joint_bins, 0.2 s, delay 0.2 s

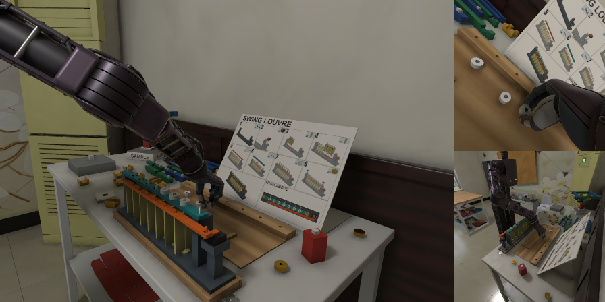R joints 53 41 -88 71 32 -35 61, 568 -221 814, 0 0 -100, 100 1 0, 13, tips 13 26 104, 20 53 105, 6 50 105, -8 34 54, -18 33 48. Torso joints 770. Base. Camera 107 -790 1143, 66 71 -23, 74 -68 2

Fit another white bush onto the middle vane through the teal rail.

133 161 125 175 135 128 111 0 128 128 128 128 127 128 128 128 128 128 128 127 128 128 127 128 128 128 128
